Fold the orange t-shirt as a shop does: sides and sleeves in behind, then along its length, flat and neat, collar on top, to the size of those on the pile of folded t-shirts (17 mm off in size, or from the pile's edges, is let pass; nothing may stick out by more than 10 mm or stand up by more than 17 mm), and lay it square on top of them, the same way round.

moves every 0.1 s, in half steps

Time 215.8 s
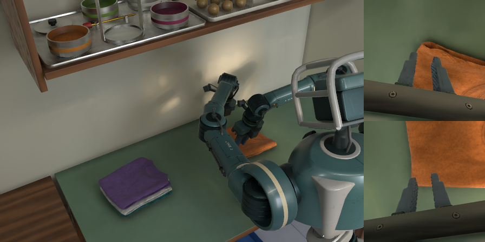C536 R550753550476596517582510556024e635688556 L529753579481598503582514556025e520696505

B503463485
B502464485
B502466487
B502469488
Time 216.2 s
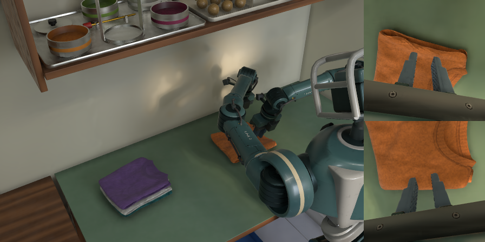C536 R568753559477596518585510552024e654688562 L548753590481598504584514552025e537696516

B502473489
B502478491
B501483493
B501488495
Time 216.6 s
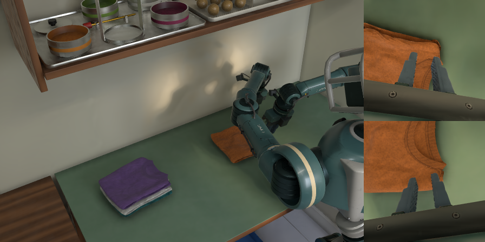C536 R580753565477596519586511550024e666688566 L561753596481598505586514550025e547696523

B501493497
hold
hold
hold
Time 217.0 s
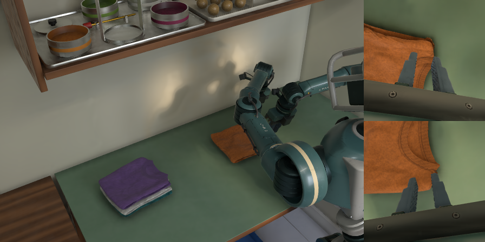C536 R582753566478596519586510550024e668688566 L563753598481598505586514549025e549696524

hold
hold
R500506498 L500506500
R502514499 L501514502
R505526497 L503526503
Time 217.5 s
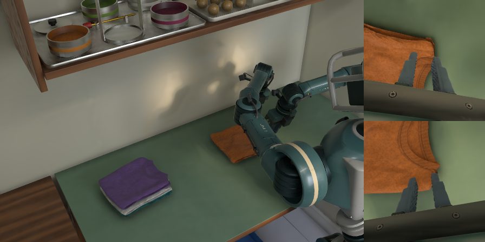C536 R582755566478596519586510550024e668688567 L563755598481598505586514549025e549697524

R507534496 L505536505
R508540494 L503542505
R508540494 L503542503
R505530495 L501530502
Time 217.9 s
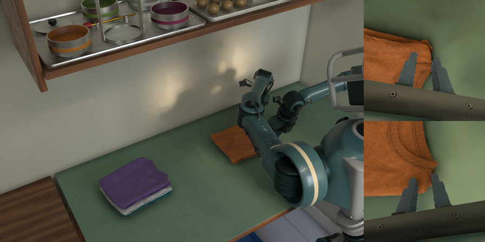C536 R584763565478596519586510549024e668692567 L564763599481598505586514549025e552701525

R503518497 L501520502
R502508499 L501508502
hold
hold
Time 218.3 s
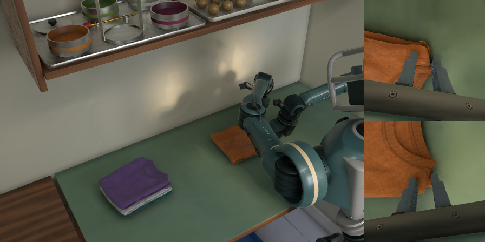C536 R584765564478596519586510550024e668694567 L565765599481598505586514549025e553703525

R500500500
hold
R500502502 L500502500
R500504502 L498504500
R498506501 L498506500
L498506501
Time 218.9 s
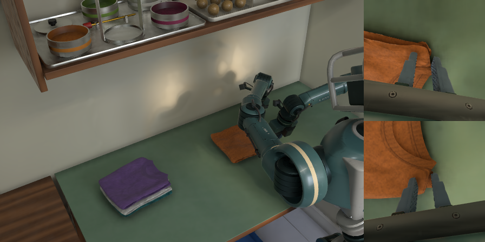C536 R584766565478596519586510550024e668694567 L564766599481598505586514549025e553703525

R500504500 L500506502
R500504500 L500506500
R500504500 L498506500
R498504501 L498506500
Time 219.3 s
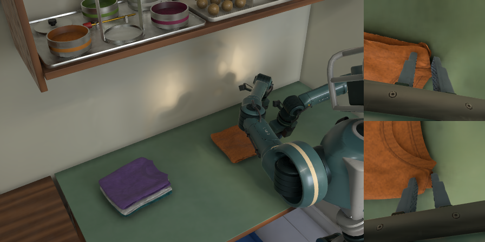C536 R584767565478596519586510550024e668694567 L564768599481598505586514549025e553704525

L498506501
R500504500 L500506502
R500504500 L500506500
R500504502 L500506500
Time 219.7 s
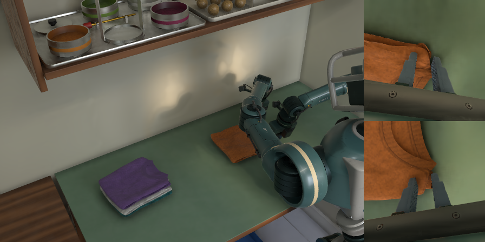C536 R584767565478596519586510550024e668695567 L564769599481598505586514549025e554705525

R498504501500502500500 L498506501
R498506501
L500504500
L500506500
R500502500
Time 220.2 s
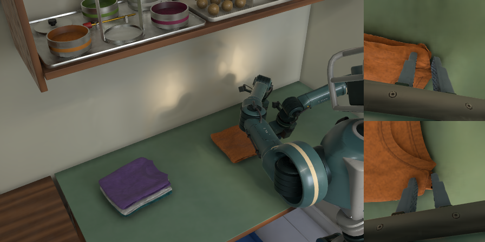C536 R584768565478596519587510549024e667695567 L564769599481598505586515549025e554705525

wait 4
R500502502
R500504502
hold
R500502502500500500495 L500504500500502498495
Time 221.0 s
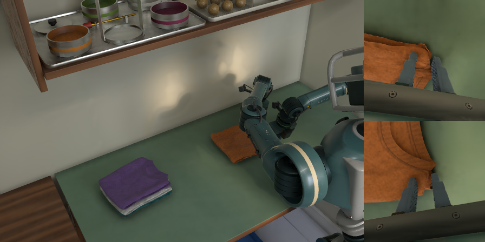C536 R584768565478596519587510549024e667696567 L564769599481598505586515549025e554705525

R501502502 L501504502
R503504503500500500492 L503504503500500500494
R505504503 L505506503
R505504505500500500497 L507506504500500500496
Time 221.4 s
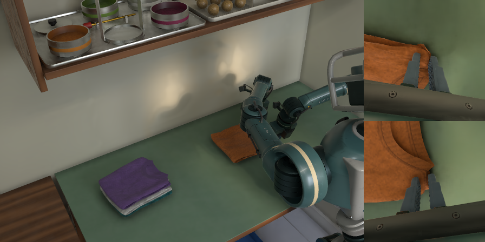C536 R584769566477595519587511549012e668696567 L564769599480598505586515549012e555705525

R505504505 L507506504
R505504503500500498497 L507506504500500498497
R505504503 L507504504
R505506503500500500497 L507506504500500498497
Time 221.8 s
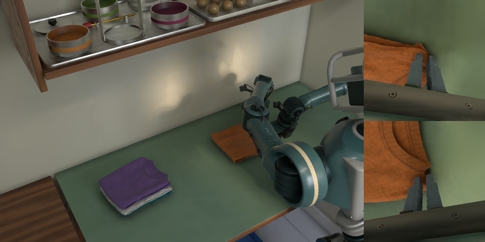C536 R585769566477595519587511549005e669696567 L565769600481598505586514549004e556705525

R505504503
R507506504 L506506501500500500495
R505506503 L506506501
hold
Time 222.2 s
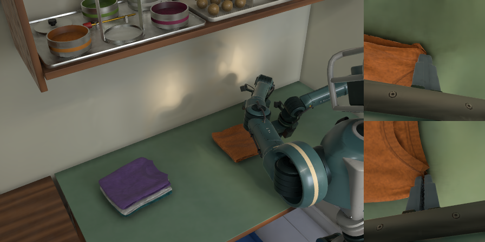C536 R585769566476595519586512549003e670696567 L566769600480598505586515549000e558705525

hold
L502506500
hold
hold
hold
hold
hold
hold
hold
hold
hold
hold
hold
L502508500
L502506500
hold
hold
hold
hold
hold
hold
hold
L502508500
hold
L502506500
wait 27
L504494501499500498500
L502484500497502495510
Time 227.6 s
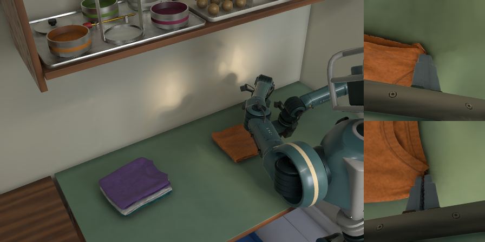C536 R585769566476595519586512549003e670696567 L566769600481598505586514549000e558705526

L500480498500502492500
L495482497502500490519
L491490494504498491500
L491496494505500489510
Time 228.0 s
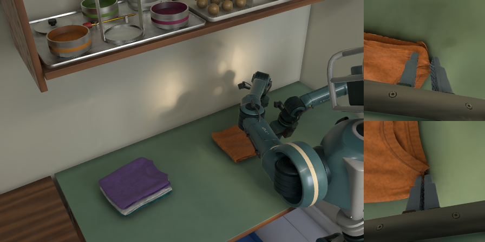C536 R585769566476595519586512549003e670696567 L565765599487599506587509549022e551703525

L493502494505500489500
L495506497504500491500
L499512498503500495500
L498514500
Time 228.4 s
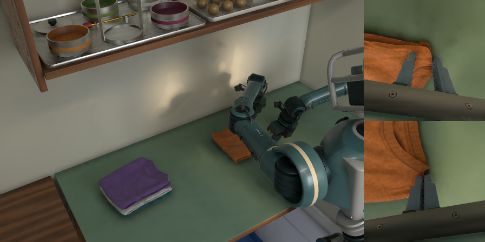C536 R585769566476595519586512549003e670696567 L564766599493599510587501549029e544704522

L500512500
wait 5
L500500502
hold
L500502502
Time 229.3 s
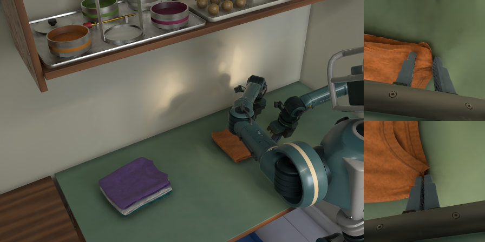C536 R585769566476595519586512549003e670696567 L564768599493599510587501549029e544705522

hold
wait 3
L500504502
L500508502
hold
